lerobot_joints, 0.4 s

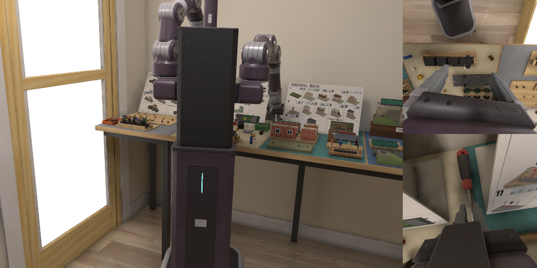R joints 18 75 18 54 -3 2 2, 632 -370 37, 48 -15 -86, -29 -96 1, 18. L joints -24 11 44 108 -1 18 -2, 330 68 193, 0 0 -100, 45 89 0, 94. Torso joints 829. Base. Camera -1503 -99 507, 96 8 -26, 9 -100 3
{"right_j1.pos": 17.5, "right_j2.pos": 75.3, "right_j3.pos": 18.4, "right_j4.pos": 53.7, "right_j5.pos": -3.0, "right_j6.pos": 2.1, "right_j7.pos": 2.3, "right_grip.pos": 19, "left_j1.pos": -24.2, "left_j2.pos": 10.8, "left_j3.pos": 43.7, "left_j4.pos": 107.9, "left_j5.pos": -0.5, "left_j6.pos": 17.6, "left_j7.pos": -2.3, "left_grip.pos": 100, "t1.pos": 828.8, "forward.pos": 0.0, "left.pos": 0.0, "turn_left.pos": 0.0}

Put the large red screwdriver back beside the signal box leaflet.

{"right_j1.pos": 17.5, "right_j2.pos": 59.6, "right_j3.pos": 21.1, "right_j4.pos": 73.8, "right_j5.pos": 0.7, "right_j6.pos": -3.3, "right_j7.pos": -1.4, "right_grip.pos": 19, "left_j1.pos": -24.2, "left_j2.pos": 10.0, "left_j3.pos": 46.3, "left_j4.pos": 106.2, "left_j5.pos": -0.5, "left_j6.pos": 17.7, "left_j7.pos": -2.3, "left_grip.pos": 100, "t1.pos": 832.7, "forward.pos": -0.1, "left.pos": -0.3, "turn_left.pos": 0.0}
